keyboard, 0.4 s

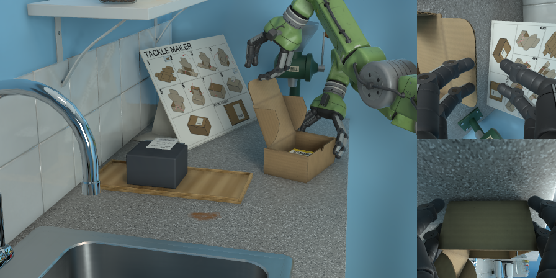R 293 499 1524, -33 83 -44, 82 3 -57, 104, tips 19 -60 147, 18 60 147, -18 63 146, -18 -62 146. L 133 287 1509, -48 82 31, -69 -57 45, 31, tips 18 24 147, 18 -23 146, -18 -23 146, -18 23 147. Base. Camera 532, 0 30 95, 100 -1 0

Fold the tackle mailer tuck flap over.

L> a2 f2 s1
